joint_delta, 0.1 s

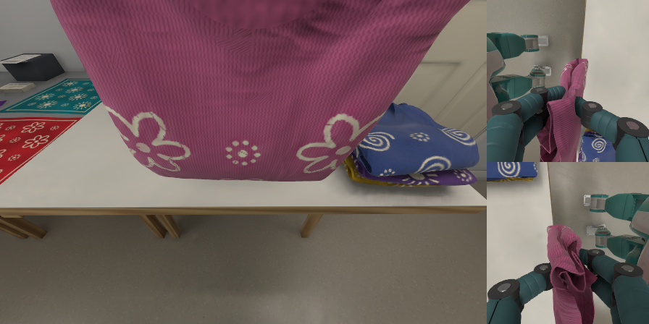R joints 134 51 -102 125 -57 64 86, 289 -55 1069, -1 -1 -100, -100 -1 1, 3, tips 0 -10 143, 12 10 146, -12 10 146. L joints 133 54 -101 126 -58 66 86, 292 64 1074, 0 -1 -100, 100 0 0, 3, tips 0 10 143, 12 -10 146, -12 -11 146. Torso joints 489. Base. Head 0 45. Camera 190 0 1049, 71 0 -71, 0 -100 0

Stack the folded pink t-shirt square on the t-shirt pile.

R500499500499500500499497t500514493i500487494m500487494 L499500500499500500499497t500487494i500512495m500513494 B513466500 E500500
